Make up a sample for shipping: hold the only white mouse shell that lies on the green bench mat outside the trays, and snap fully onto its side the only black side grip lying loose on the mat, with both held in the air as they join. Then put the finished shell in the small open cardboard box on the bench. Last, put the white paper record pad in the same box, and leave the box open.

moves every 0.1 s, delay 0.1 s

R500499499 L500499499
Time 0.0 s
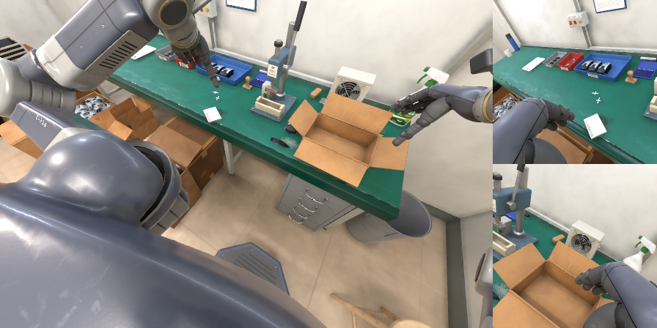C557 R589572324474594520538492592096t515488623i521606624m504606625r487607622l472604602e610586243 L470561365522596519542508410096t515512623i521394624m504394625r487393622l472396602e400546314

R500501499 L500501499
R500506498e500507500 L500506498e501507501
R500513498e500514500 L500513498e501514501
R500519499e500520500 L500518499e501519501
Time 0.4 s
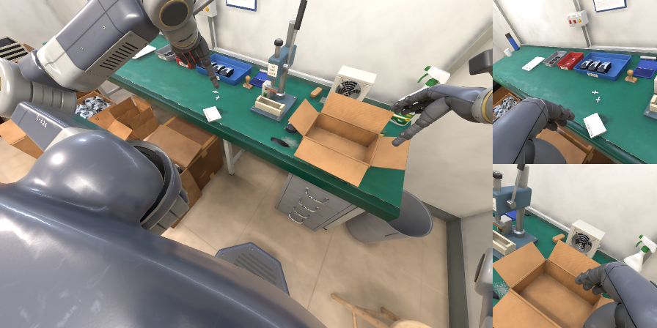C557 R589572324474594519538492592096t515488623i521606624m504606625r487607622l472604602e610586243 L470562365522596519542508410096t515512623i521394624m504394625r487393622l472396602e400546314

R500523499e499523499 L500523499e500522501
R500523499e499523499 L500523499e500522500
R500522499e499522499 L500521498e500521500
R500519498e500520500 L500518498e501519501
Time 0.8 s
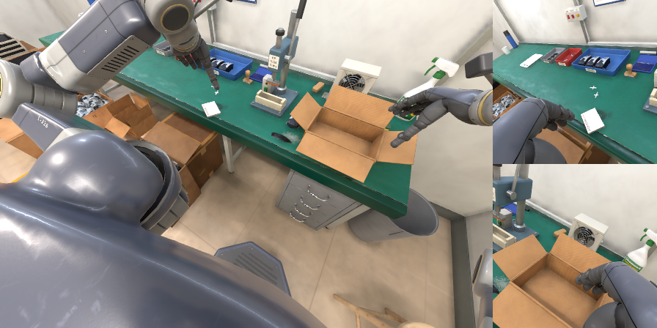C557 R589574324474594519538492592096t515488623i521606624m504606625r487607622l472604602e610587242 L470563365522596519542508410096t515512623i521394624m504394625r487393622l472396602e400547314

R500520498e500521500 L500520499e501520501
R500520499e500521500 L500520499e501521501
R500520499e500520500 L500520499e501521501
R500519499e500520501 L500519499e501520501
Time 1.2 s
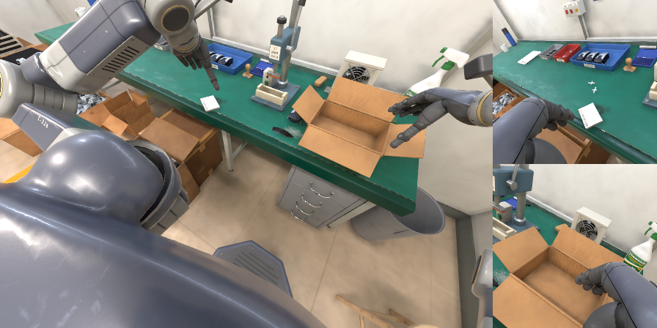C557 R589574324474594519538492592096t515488623i521606624m504606625r487607622l472604602e610587242 L470563365522596519542508410096t515512623i521394624m504394625r487393622l472396602e400547314

R500520499e500521501 L500520498e501520501
R500519499e500521501 L500519498e501520501
R499520499e500521500 L500520499e500521501
R499520499e500521500 L500520499e500520501
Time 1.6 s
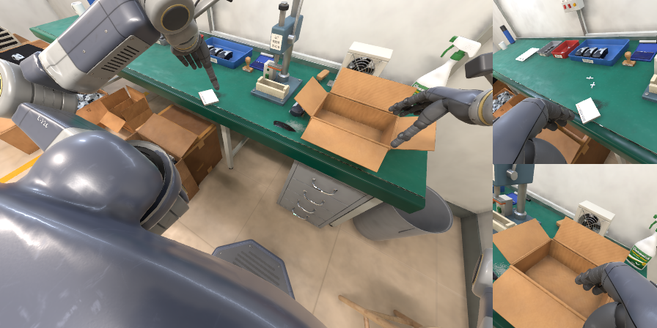C557 R589573324474594519538492592096t515488623i521606624m504606625r487607622l472604602e610587242 L470563365522596519542508410096t515512623i521394624m504394625r487393622l472396602e400547314

R500518498e500519500 L500517498e501519501
R500512498e501515502 L500512498e502515501
R500505499 L500505499e502508501
R500501499
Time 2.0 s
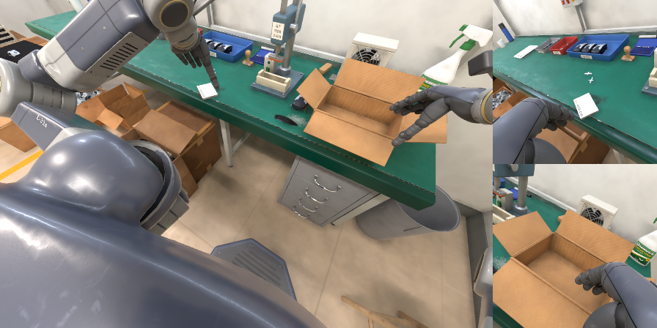C557 R588571324474594519538492592096t515488623i521606624m504606625r487607622l472604602e610585243 L470561365522596519542508410096t515512623i521394624m504394625r487393622l472396602e400546314

hold
hold
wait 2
Li499500500m500510500r500504501
Li497500500m500534493r500524499l501512505
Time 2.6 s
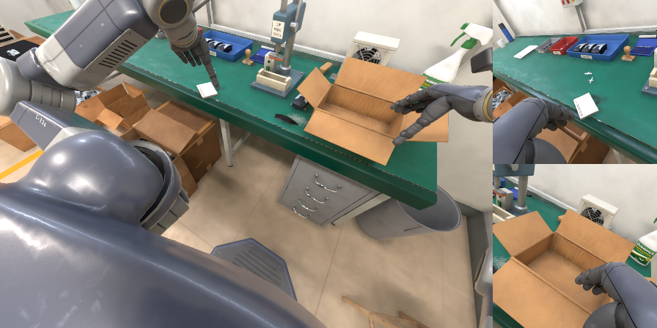C557 R589571324474594519538492592096t515488623i521606624m504606625r487607622l472604602e610586243 L470561365522596519542508410096t515512623i521394624m504394625r487393622l472396602e400546314

Li495500500m501555471r501558481l505543504
Li495500500m502550457r502561455l507563481
Lm502529460r503540449l506551455
Lm501509478r502512463l502524457
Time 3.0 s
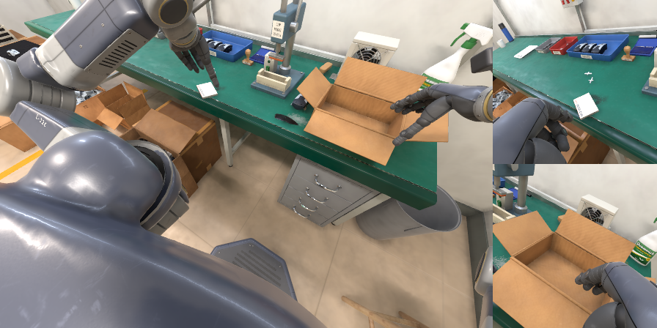C557 R589571324474594519538492592096t515488623i521606624m504606625r487607622l472604602e610586243 L470561365522596519542508410074t515512623i516395624m505452592r489456593l477450598e400546314

Lm500502492l500502476
Lm500500495r500500495l501500494
Lm500500496r500500498l501500496
hold
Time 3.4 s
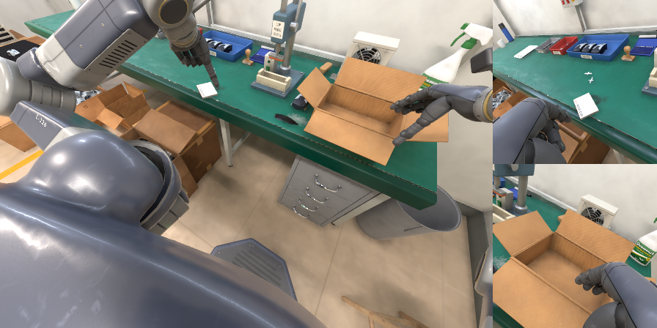C557 R589571324474594519538492592096t515488623i521606624m504606625r487607622l472604602e610586243 L470561365522596519542508410072t515512623i515395624m506456576r490460567l479461563e400546314

Lr500500499
L501501499501500500500t500496501i500509502
L507506501503503501500t500488501i500517499e501496499
L516512504506506503500t500489501i500516497e502496502
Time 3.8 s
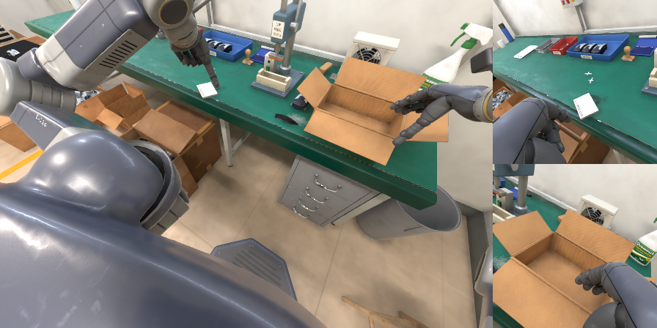C557 R589571324474594519538492592096t515488623i521606624m504606625r487607622l472604602e610586243 L471562366522595520542509410068t515510624i515399625m506456574r490460566l479461560e400545314

L528520509509510505500t500488499i500512491
L538526514510513507500t500490494i501512484
L542529517509516508500t500488487i501511486
L543529519507517508500t500488484i500503493e520508523
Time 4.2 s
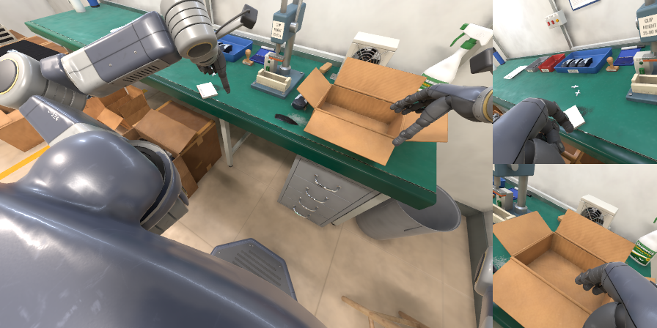C557 R589572324474594519538492592096t515488623i521606624m504606625r487607622l472604602e610586243 L484572371518594528525524406041t515494622i516420613m506456574r490460566l479461560e406548322

L542528520505518508500t501490488i500502498e523508522
L542528520502519508500t500492497i501507498m500500499r500500499l500500499e524509521
L542529520500519508500t500498498i500502499m501500500r500499500e524510520
L542529520498520508500t500495498i500504499m500500499r500500499e526510519
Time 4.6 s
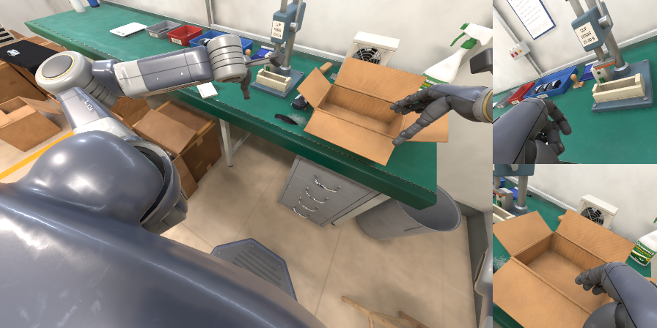C557 R588572324474594519538492592096t515488623i521606624m504606625r487607622l472604602e610586243 L502584380514595529495529405026t516482609i517427607m506456574r490460566l479461560e417551331

L542530518496521508500t501488495i501509497m500500497r500500498l500499498e528511518
L541532515494521508500t500501499i500499500m499500500r500500501l500499500e530510517
L540535510492521508500t500504500i499496501m500500501r500500501l500500501
L537535507491520508500
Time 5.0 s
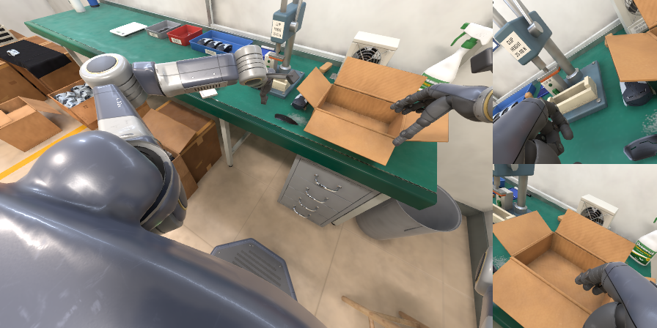C557 R588572324474594519538492592096t515488623i521606624m504606625r487607622l472604602e610586243 L520599387509598517462519409018t516477606i517430606m506456573r490460565l479460559e430555338

L528529502492515506500
L518519499494510504500i500499500
L508509498497505502500
L502502499499502500500
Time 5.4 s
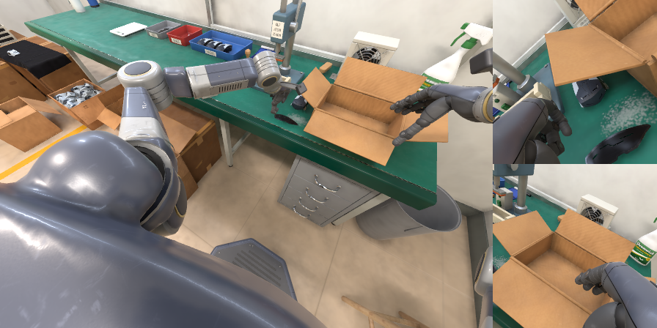C557 R588572324474594519538492592096t515488623i521606624m504606625r487607622l472604602e610586243 L531610387502600505444506418026t516482606i516425608m506456574r490460566l478461560e438559341

hold
hold
hold
hold
L499499499
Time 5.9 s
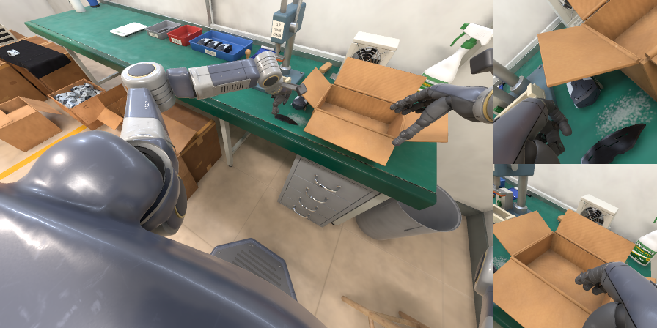C557 R588572324474594519538492592096t515488623i521606624m504606625r487607622l472604602e610586243 L531611387503600505443506418026t516482606i516425607m506456574r490460566l478461560e438560341

hold
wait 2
L506508494
L513517491e512506503
L515519491
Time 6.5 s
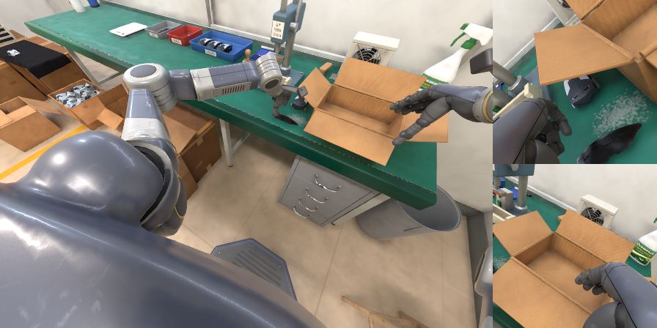C557 R588572324474594519538492592096t515488623i521606624m504606625r487607622l472604602e610586243 L534614386503600505443506418026t516482606i516425607m506456574r490460566l478461560e440561342

L512517493
L508513496
L506510498
L503505499
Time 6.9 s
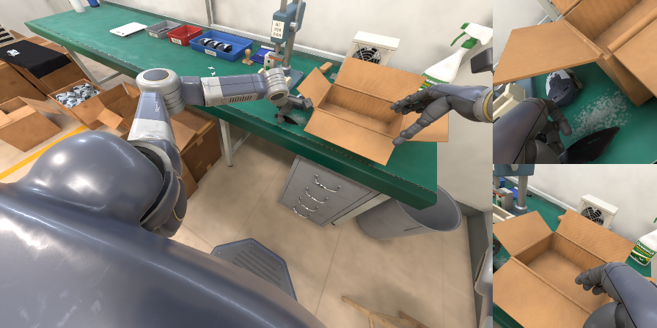C557 R588572324474594519538492592096t515488623i521606624m504606625r487607622l472604602e610586243 L538621384503600505443506418026t516482606i516425607m506456574r490460566l478461560e444564342

hold
L500499499
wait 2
L499500499
L499502500
L500504500
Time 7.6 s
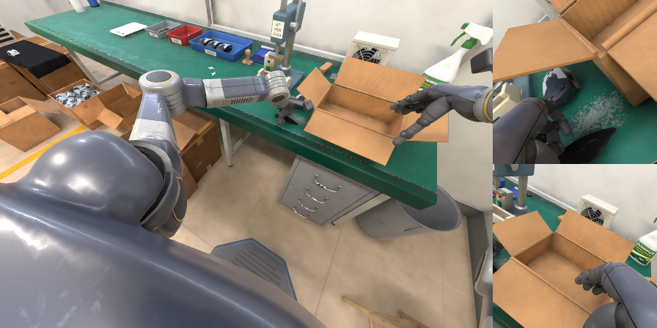C557 R588572324474594519538492592096t515488623i521606624m504606625r487607622l472604602e610586243 L538621384503600505443506418026t516482606i516425607m506456574r490460566l478461560e444565342

L500504499
L500505499
L499505499
L499499499
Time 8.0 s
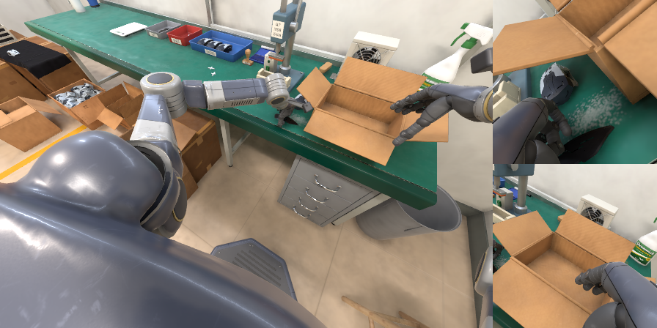C557 R588571324474594520538492592096t515488623i521606624m504606625r487607622l472604602e610586243 L538623384503600505443506418026t516482606i516425607m506456574r490460566l478461560e444566343

hold
hold
hold
hold
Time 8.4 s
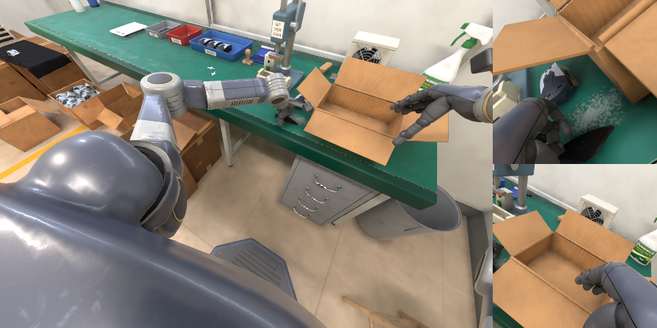C557 R588572324474594519538492592096t515488623i521606624m504606625r487607622l472604602e610586243 L538623384503600505443506418026t516482606i516425607m506456574r490460566l478461560e444566342

hold
L500499499t501496500i501504500
L500498499t501495500i501505500
hold
Li500505500
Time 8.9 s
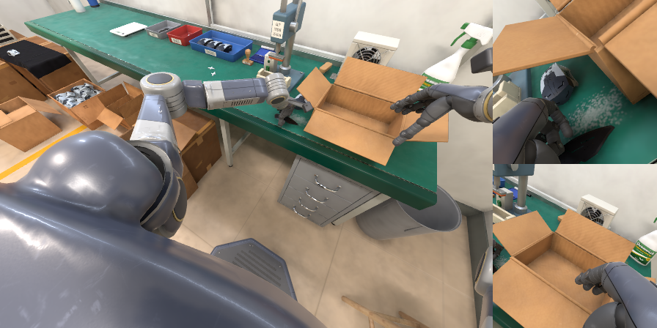C557 R588572324474594519538492592096t515488623i521606624m504606625r487607622l472604602e610586243 L538622384503600505443506418020t517478606i517429607m506456574r490460566l478461560e444566342

Li500505500
Li500505500
Lt500497500i500505500
Li500499500
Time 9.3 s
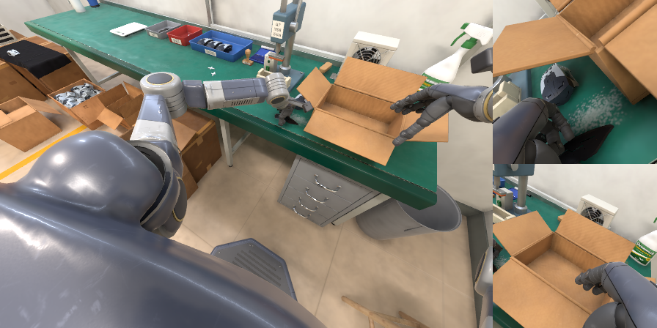C557 R588572324474594519538492592096t515488623i521606624m504606625r487607622l472604602e610586243 L538622384503600505443506418016t517476607i517434608m506456574r490460566l478461560e444566342

Lt500498499i500502499m500500499r500500499l501500499
Lt500498499m500500497r500500497l501500497
Lt500498499i501505498
Lm500500497r500500497
Lm500500497r500500497l500500497
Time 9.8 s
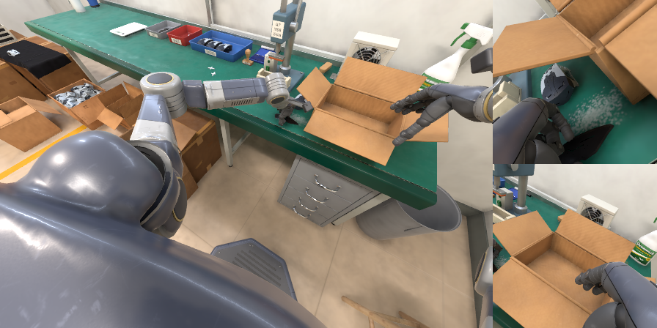C557 R588572324474594519538492592096t515488623i521606624m504606625r487607622l472604602e610586243 L538622384503600505443506418015t517475606i517434607m506456571r490460563l479461557e444566342

L500500499499500500500i500503499m500500497r500500497
Lm500500497l500499498
hold
L499500499501501500500m500500498r500499499l500499499
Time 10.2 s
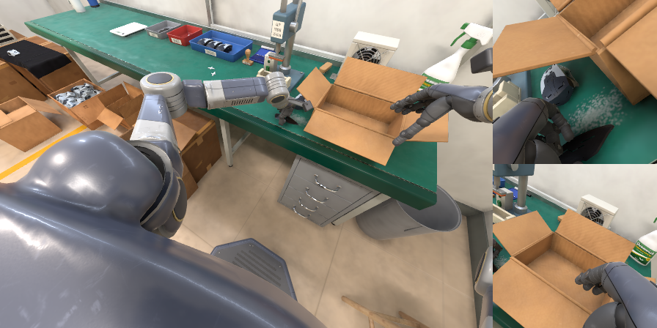C557 R588572324474594519538492592096t515488623i521606624m504606625r487607622l472604602e610586243 L538622384503600504443505418015t517475606i517434607m506456568r490460560l479460555e444566342

L499500500501505500500
L499500500500510500500
L498501499499516500500r499499499
L497501500500522500500
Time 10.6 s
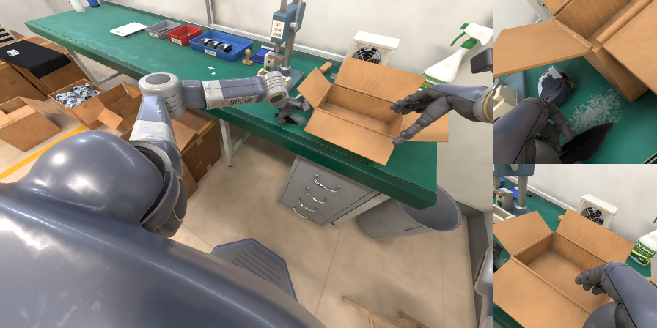C557 R588572324474594519538492592096t515488623i521606624m504606625r487607622l472604602e610586243 L538622384503600504434505425015t518475606i517434607m506456566r490459560l479460554e442567342

L497500500500525500500
L497500500500526500500e496508498
L497500500500526500500
L497500500501526500500
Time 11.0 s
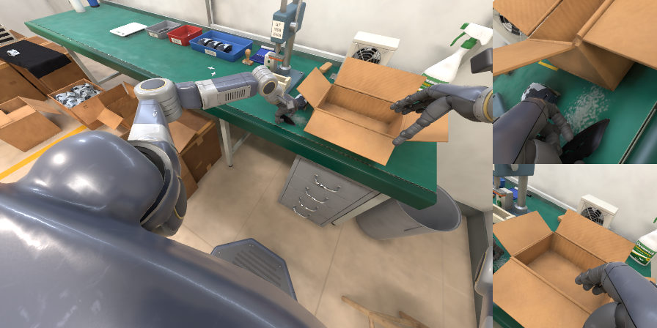C557 R588572324474594519538492592096t515488623i521606624m504606625r487607622l472604602e610586243 L537622384504600502412505454015t519475606i517434607m506456566r490459559l478460554e440570341

L497500499502527500500
L497500499503526500500
L497500499504526500500
L498500499506526500500e513503502
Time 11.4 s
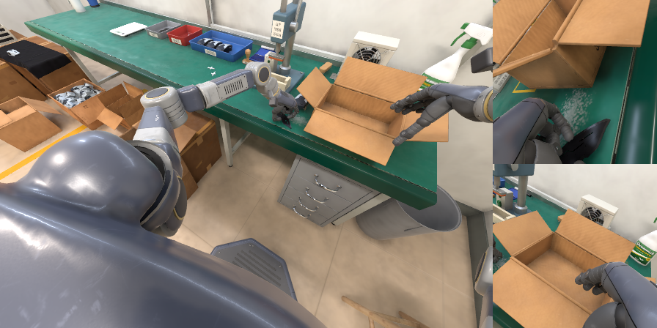C557 R588571324474594519538492592096t515488623i521606624m504606625r487607622l472604602e610586243 L536622384505600503401506491015t519475606i517434607m506456566r490459559l478460554e443576341

L498500499507525500500
L497500499508525499500
L497500499508525498500
L497500499507525498500
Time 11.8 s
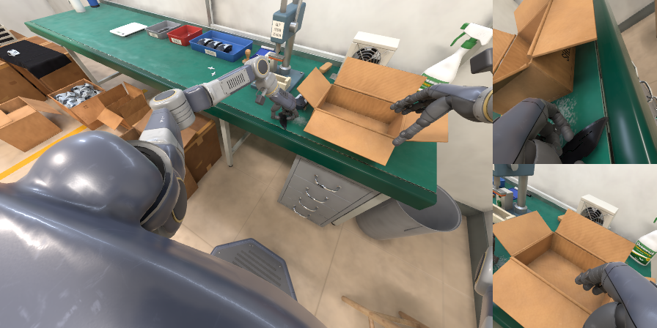C557 R588572324474594519538492592096t515488623i521606624m504606625r487607622l472604602e610586243 L535622384509599511404506529015t519475606i517433607m506456566r490459559l478460554e448577341

L497500499507525497500
L497500499507525496500e514497502
L496500499507524495500
L497499500506524495500
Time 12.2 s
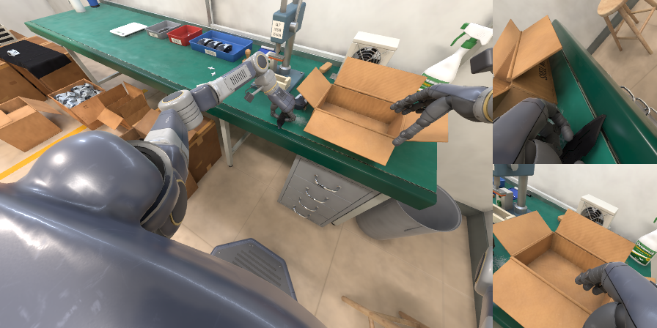C557 R588571324474594519538492592096t515488623i521606624m504606625r487607622l472604602e610586243 L535622384520597516422506562015t518475606i517433607m506456566r490459559l478460554e453576342

L497499500505525495500
L498499499505524495500
L498500499504518496500
L498500499503512497500
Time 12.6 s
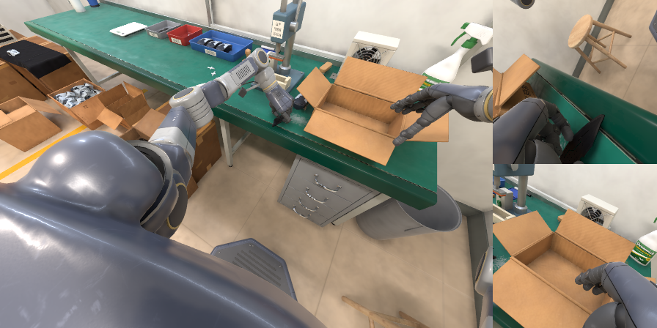C557 R588571324474594519538492592096t515488623i521606624m504606625r487607622l472604602e610585243 L534622384533594513449506586015t518475606i517433607m506456566r490459559l478460554e462574342

L498499499502506498500
hold
Lt498498499i501504499
hold
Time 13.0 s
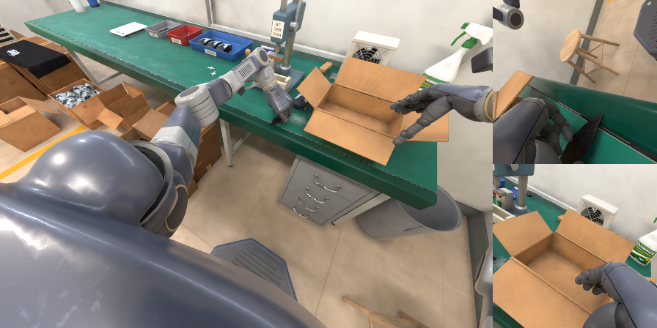C557 R588571324474594519538492592096t515488623i521606624m504606625r487607622l472604602e610585243 L534622384536593513456505590015t518475606i517433607m506456566r490459559l478460554e463574342

Lt499499499i501503499
Li500501500
Lt501501500i500499500
Lt500503500i499498499
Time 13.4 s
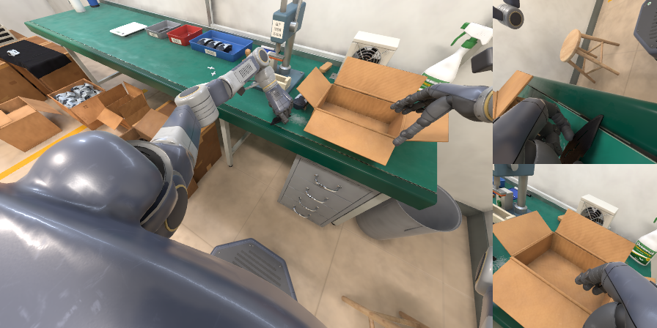C557 R588571324474594519538492592096t515488623i521606624m504606625r487607622l472604602e610585243 L534622384536593513456505590015t517474606i517433608m506456566r490459559l478460554e463574342

Lt500504501i499497500
Lt499505501i499496500
Lt499505500i499494500m500500504r500500502l500500502
Lm500500506r500501505
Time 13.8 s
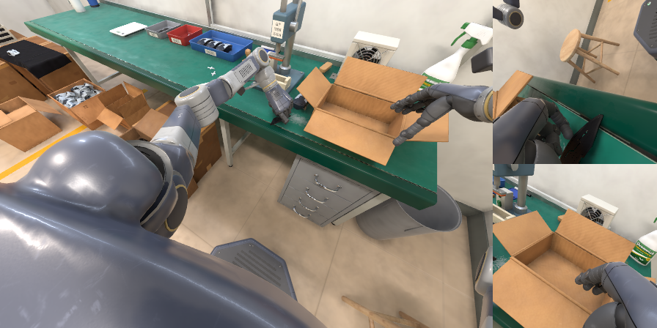C557 R588571324474594519538492592096t515488623i521606624m504606625r487607622l472604602e610585243 L534622384536593513456505590022t517479607i517429608m506456566r490459559l478460554e463574342

Lm500500506
Lm500500504r500501504l500500502
Lr500500502
Lr500500502l500500502
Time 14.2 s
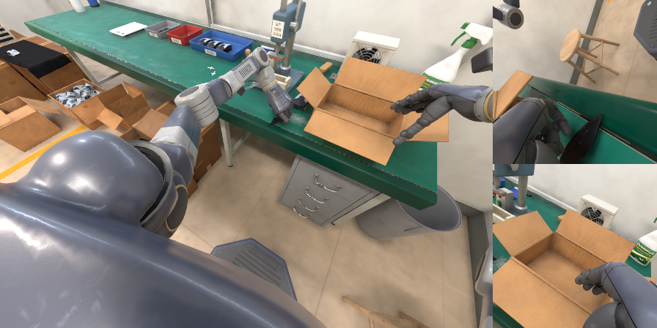C557 R588571324474594519538492592096t515488623i521606624m504606625r487607622l472604602e610585243 L534622384536593513456505590026t516482606i516425607m506456573r490460565l478460557e463574342

Lm500500501
hold
Ll501500501
hold
L499495499
L497489498l500501501
L493477498500497499500e488492503
L489467500499493497500e478491502
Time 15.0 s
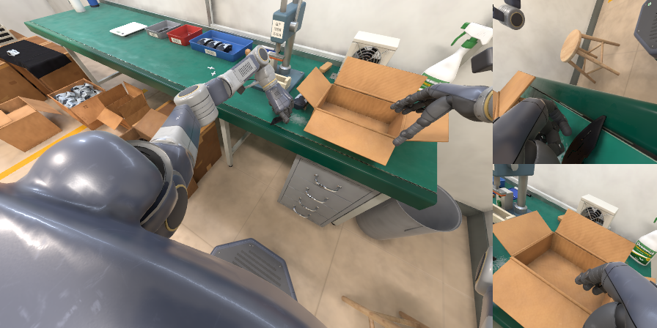C557 R588571324474594519538492592096t515488623i521606624m504606625r487607622l472604602e610585243 L533618384536593513456505589026t516482606i516425607m506456574r490460566l478460559e460572343

L486462503498487496500e471493500
L485461506498482495500e467496498
L487462510497477494500l501500500e467499495
L490466513496473494500e471499495
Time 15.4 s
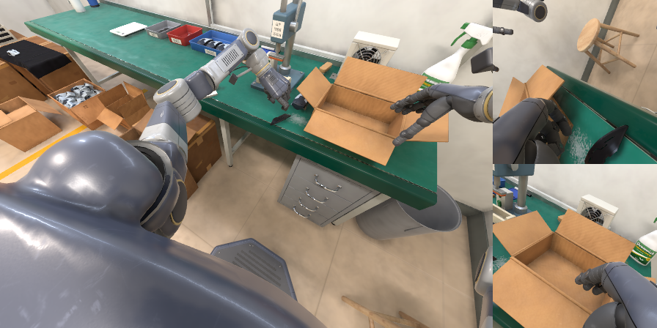C557 R588572324474594519538492592096t515488623i521606624m504606625r487607622l472604602e610586243 L527602387538591519437510577026t516482606i516425607m506456574r490460566l478461559e445570342

L496471516495472495500e478495496
L501475518494472497500
L506480520493471498500
L510485520493471499500
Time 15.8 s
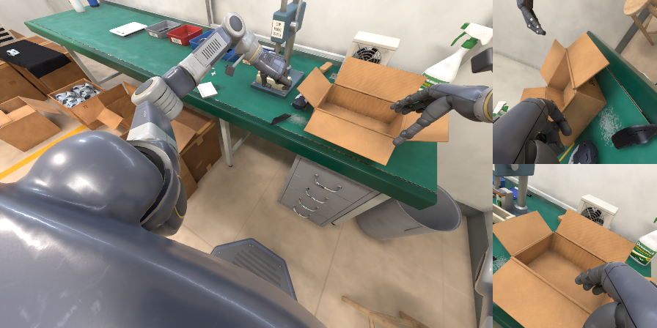C557 R588571324474594519538492592096t515488623i521606624m504606625r487607622l472604602e610585243 L526590395533590527412520543026t516482606i516425607m506456574r490460566l479461559e438567341

L514491519492472499500
L517496519490473499500e511485504
L518502518489473499500
L518505517488474499500
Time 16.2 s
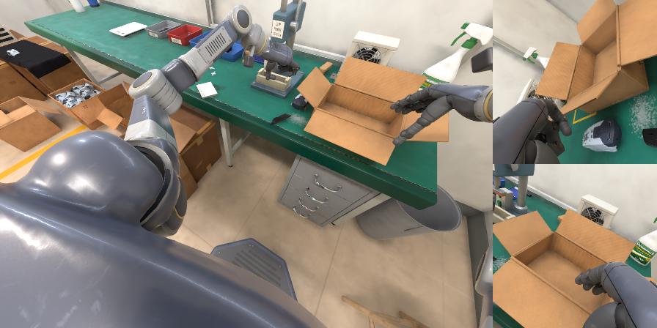C557 R588571324474594519538492592096t515488623i521606624m504606625r487607622l472604602e610585243 L532587404523594525403524500026t516482606i516425607m506456574r490460566l479461559e442562342

L518509516487474499500
L519513514485474500500
L519517512484475500500
L518519510484476499500
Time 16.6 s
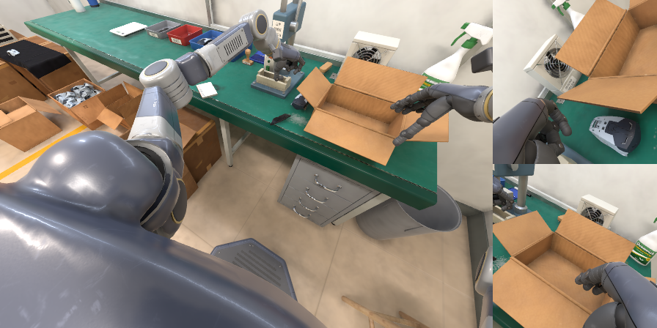C557 R588571324474594519538492592096t515488623i521606624m504606625r487607622l472604602e610585243 L540592411516598512411519458026t516482606i516425607m506456574r490460566l479461559e453559344

L517522509483477499500
L515522508483478500500
L511518505487483501500
L507512502491489501500
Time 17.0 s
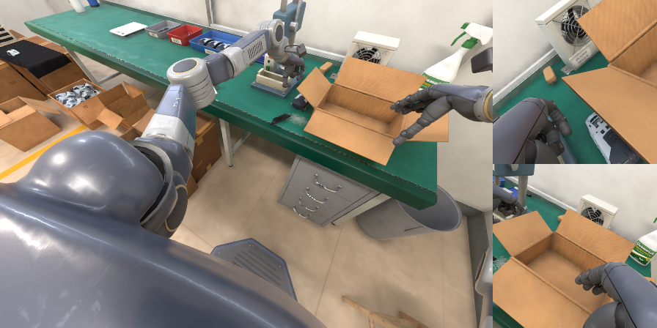C557 R588571324474594519538492592096t515488623i521606624m504606625r487607622l472604602e610585243 L547602414516598491431505428026t516482606i516425607m506456574r490460566l479461559e469559343

L503506500496494500500
hold
hold
L499499498
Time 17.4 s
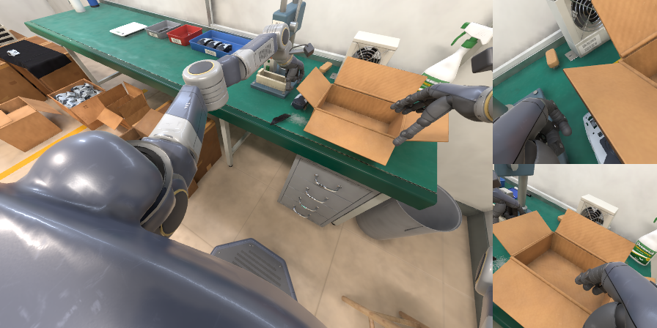C557 R588571324474594519538492592096t515488623i521606624m504606625r487607622l472604602e610585243 L549605415516598487437500423026t516482606i516425607m506456574r490460566l479461559e472559343

hold
Li500499500
Lt500504505i499493504m500499505r500500501
Lt501517513i500475507m498488524r499498515l500501507
Lt501534512i502457503m497454540r497475542l499495528
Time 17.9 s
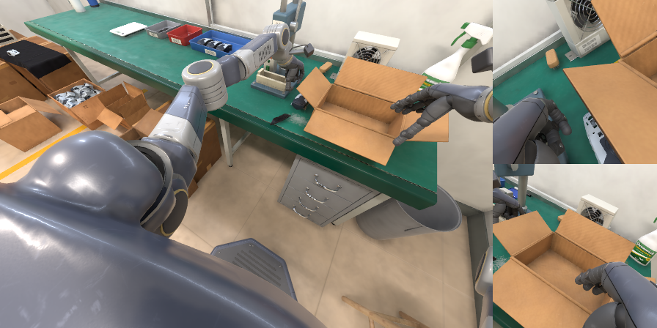C557 R588571324474594519538492592096t515488623i521606624m504606625r487607622l472604602e610585243 L549605415516598487436500423036t517487612i515417612m506455581r490460569l479461561e472559343

Lt499545499i504457496m498423530r496434545l494461545
Lt498539488i505472494m500425510r498415523l490421524
Lt496522487i504486494r500435500l490423500
Lt499508493m501482493l496449479
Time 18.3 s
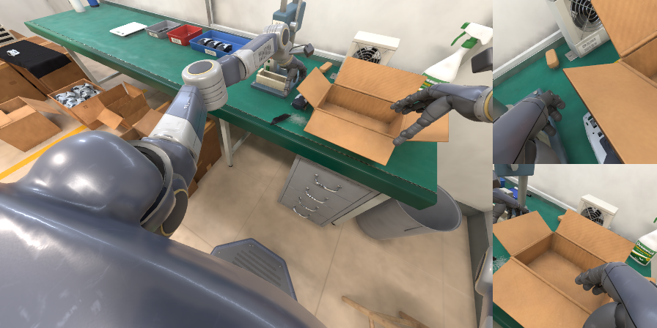C557 R588571324474594519538492592096t515488623i521606624m504606625r487607622l472604602e610585243 L549605415516598487436500423096t515534609i520373608m504375611r487381611l470393599e472559343

Lt500502497r501488494l500483485
Lt501501499l501493493
Ri499500500m500493500r500499500 Li500499500
Ri497500500m500467494r500480501l501492504
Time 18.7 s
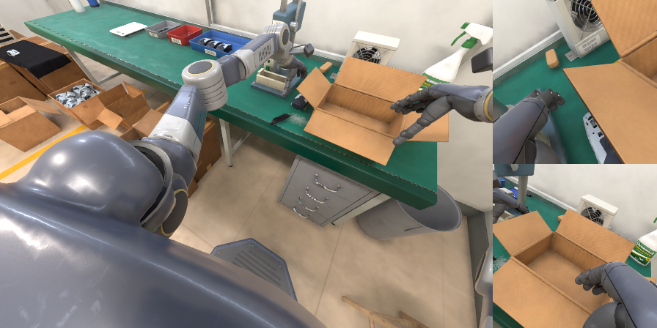C557 R588571324474594519538492592096t515488623i521606624m504605625r487607622l472604602e610585243 L549605415516598487436500423096t515536606i521371607m504370608r488370605l469375584e472559343

Ri495500500m501444473r501448487l503463506
Ri495500500m502448456r502436457l507439486
Rm501470459r502456447l507444457
Rm501491477r502484459l505471452
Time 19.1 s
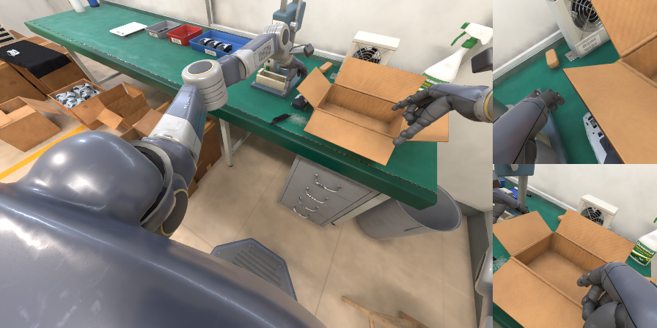C557 R588571324474594519538492592073t515488623i516605624m505545586r489541585l478544591e610585243 L549605415516598487436500423096t515536606i521370607m504370608r488369605l470376585e472559343

Rm501497493r501498485l501495470
Rm501499495r500500498l500501492
Rr500500498l500500498
Rr500500498l500500499
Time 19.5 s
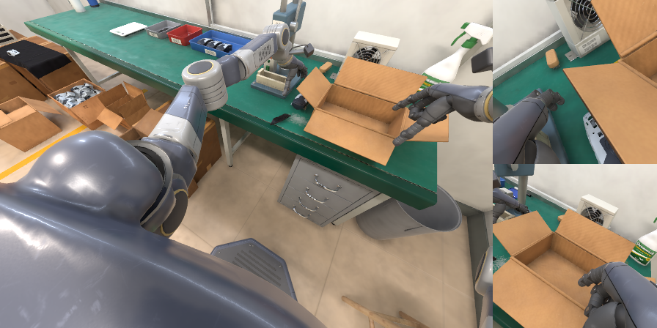C557 R588571324474594519538492592072t515488623i515605624m507543576r490540569l479538561e610585243 L549605415516598487436500423096t515536606i521370607m504370608r488369605l470376585e472559343

Rr500500498
Rr500500498l500501499 Lt500499501i500501501m500500501r500501501l500500501
L502502499t500498501
L506508499t500496503i500502502m500501501
L512515498t500499501i500501501r500501501
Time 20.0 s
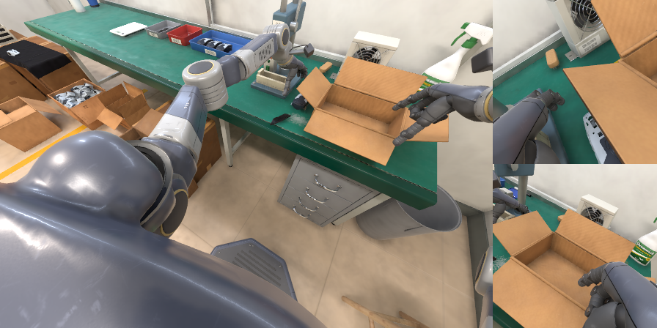C557 R588571324474594519538492592072t515488623i515605624m507543575r490540567l478539560e610585243 L550605415516598487437500423096t515535607i521371608m504370609r488370605l470377586e474560342

L516522498t500498502i500502501m500502500
L516523496t500502498m500501500
L512520495t500501499i500501500m500501501
L507514495i500499500
